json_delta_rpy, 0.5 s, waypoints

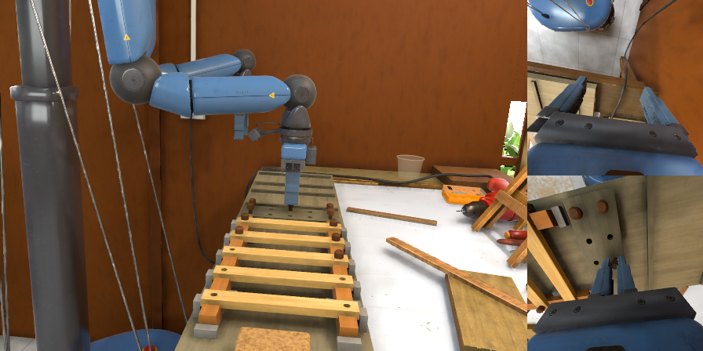R 432 -207 75, 0 0 -100, 23 97 0, 13. L 364 305 137, 0 -1 -100, 21 98 -1, 94. Base. Camera 241 -1128 349, 13 96 -24, 99 -13 4

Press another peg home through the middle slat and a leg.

{"right": {"position": {"x": -27.6, "y": -56.9, "z": 50.0}, "rotation": {"roll": -0.1, "pitch": -0.7, "yaw": 0.3}, "grip": 0.00}, "left": {"position": {"x": 0.2, "y": 0.1, "z": 0.8}}, "base": {"forward": 0.2, "left": 0.1, "turn_left": 0.0}}
